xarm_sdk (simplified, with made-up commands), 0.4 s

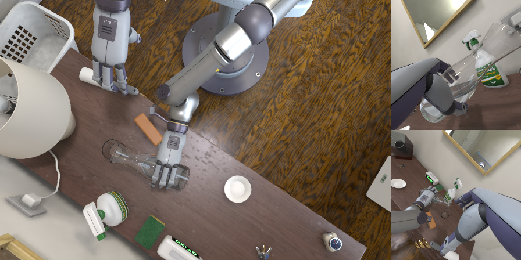R 557 -200 1095, 0 0 -100, 100 0 0, 106, tips 16 -12 136, 28 115 137, 6 116 138, -18 116 134. L 789 -85 810, 70 -8 -71, -71 -17 -68, 67, tips 18 -10 137, 26 -95 138, 5 -92 138, -16 -95 134. Camera 739 7 1715, -13 -3 -99, -29 96 1
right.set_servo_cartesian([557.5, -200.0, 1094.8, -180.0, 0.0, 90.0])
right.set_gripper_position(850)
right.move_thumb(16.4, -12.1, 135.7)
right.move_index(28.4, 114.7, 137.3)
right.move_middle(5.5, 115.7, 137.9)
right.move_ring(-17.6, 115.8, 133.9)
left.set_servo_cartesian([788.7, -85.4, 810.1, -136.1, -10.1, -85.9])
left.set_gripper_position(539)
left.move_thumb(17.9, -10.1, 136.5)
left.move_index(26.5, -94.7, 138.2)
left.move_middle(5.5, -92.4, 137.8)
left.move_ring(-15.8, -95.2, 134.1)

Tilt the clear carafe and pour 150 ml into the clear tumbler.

right.set_servo_cartesian([557.2, -199.9, 1095.0, -180.0, 0.0, 90.0])
left.set_servo_cartesian([784.0, -83.3, 806.9, -135.3, -3.9, -84.6])
left.set_gripper_position(417)
left.move_thumb(18.0, -42.0, 131.5)
left.move_index(25.5, -80.5, 138.0)
left.move_middle(5.5, -82.6, 136.1)
left.move_ring(-15.9, -90.3, 133.9)
